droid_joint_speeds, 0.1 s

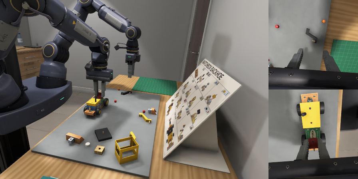R joints -12 49 35 99 -47 63 -19, 400 35 76, 0 0 -100, -100 -1 0, 22. L joints -3 28 -4 90 -21 63 10, 498 251 131, 0 0 -100, 0 100 0, 51. Torso joints 463. Base. Camera 686 -622 369, -17 92 -35, 98 21 7

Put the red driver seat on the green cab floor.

[0.00, 0.05, -0.04, 0.02, -0.04, -0.06, 0.03, 0.84, 0.00, 0.00, 0.00, 0.00, 0.00, 0.00, 0.00, 0.54, 0.000, 0.000, 0.000, 0.00]
